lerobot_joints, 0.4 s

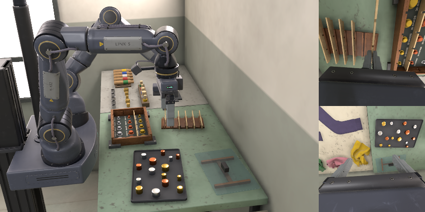R joints -1 10 -10 77 -18 89 -10, 427 -369 364, 0 0 -100, 0 100 0, 110. L joints -1 39 -2 94 -25 49 99, 502 220 97, 0 0 -100, -99 13 0, 3. Torso joints 577. Base. Camera 291 -1314 840, 11 90 -43, 99 -13 -3
{"right_j1.pos": -0.7, "right_j2.pos": 9.8, "right_j3.pos": -10.5, "right_j4.pos": 77.5, "right_j5.pos": -18.0, "right_j6.pos": 89.5, "right_j7.pos": -9.9, "right_grip.pos": 100, "left_j1.pos": -1.0, "left_j2.pos": 39.1, "left_j3.pos": -2.0, "left_j4.pos": 94.5, "left_j5.pos": -25.4, "left_j6.pos": 48.9, "left_j7.pos": 99.0, "left_grip.pos": 3, "t1.pos": 576.9, "forward.pos": 0.0, "left.pos": 0.0, "turn_left.pos": 0.0}

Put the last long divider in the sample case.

{"right_j1.pos": -0.7, "right_j2.pos": 9.8, "right_j3.pos": -10.5, "right_j4.pos": 77.4, "right_j5.pos": -18.0, "right_j6.pos": 89.4, "right_j7.pos": -9.9, "right_grip.pos": 100, "left_j1.pos": -5.9, "left_j2.pos": 27.6, "left_j3.pos": -6.1, "left_j4.pos": 116.7, "left_j5.pos": -28.2, "left_j6.pos": 39.4, "left_j7.pos": 109.1, "left_grip.pos": 0, "t1.pos": 576.9, "forward.pos": -0.1, "left.pos": 0.1, "turn_left.pos": 0.0}
